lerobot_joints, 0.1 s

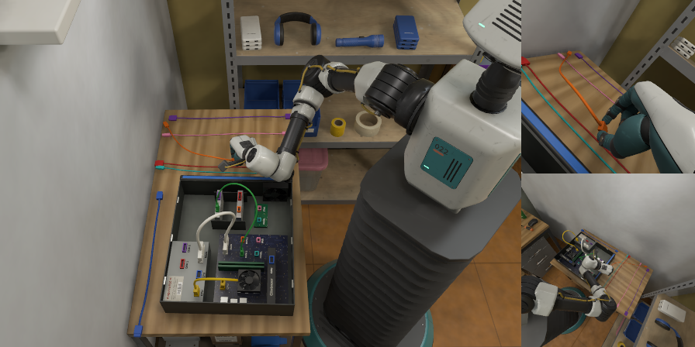R joints -38 53 116 4 -107 141, 173 -556 114, 0 -28 -96, -44 -86 26, 3, tips 14 34 124, 16 60 125, 7 44 65, -10 42 58, -21 41 53. Torso joints 445. Base. Camera 735 111 1215, -42 -42 -81, -70 71 0
{"j1.pos": -37.6, "j2.pos": 52.7, "j3.pos": 116.0, "j4.pos": 3.7, "j5.pos": -106.8, "j6.pos": 141.4, "grip.pos": 3, "thumb_x.pos": 14.3, "thumb_y.pos": 33.8, "thumb_z.pos": 123.6, "index_x.pos": 15.9, "index_y.pos": 59.6, "index_z.pos": 125.2, "middle_x.pos": 6.7, "middle_y.pos": 44.1, "middle_z.pos": 65.4, "ring_x.pos": -9.7, "ring_y.pos": 42.1, "ring_z.pos": 58.3, "little_x.pos": -21.3, "little_y.pos": 40.9, "little_z.pos": 53.1, "t1.pos": 445.5, "forward.pos": 0.0, "left.pos": 0.0, "turn_left.pos": 0.0}

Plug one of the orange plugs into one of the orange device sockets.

{"j1.pos": -35.8, "j2.pos": 51.3, "j3.pos": 119.1, "j4.pos": -2.0, "j5.pos": -107.9, "j6.pos": 144.8, "grip.pos": 0, "thumb_x.pos": 14.3, "thumb_y.pos": 37.3, "thumb_z.pos": 122.6, "index_x.pos": 15.9, "index_y.pos": 55.6, "index_z.pos": 124.2, "middle_x.pos": 6.7, "middle_y.pos": 45.0, "middle_z.pos": 64.5, "ring_x.pos": -9.7, "ring_y.pos": 42.0, "ring_z.pos": 58.0, "little_x.pos": -21.1, "little_y.pos": 41.3, "little_z.pos": 52.8, "t1.pos": 445.5, "forward.pos": 0.0, "left.pos": 0.0, "turn_left.pos": 0.0}
